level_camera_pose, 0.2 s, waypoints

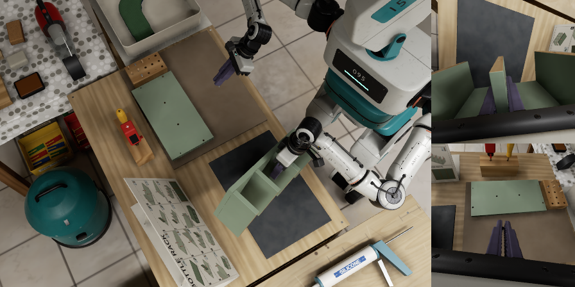R -59 1433 852, -55 82 -17, -29 0 96, 6. L 132 1465 511, -30 94 -17, -63 -33 -71, 16. Base. Camera 1628, -4 92 39, 100 5 0
R485858463445582483471500596006 L533866378470594483437467429016 B500500500

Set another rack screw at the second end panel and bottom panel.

R485858463445582483471500596000 L532866380464591482465468412000
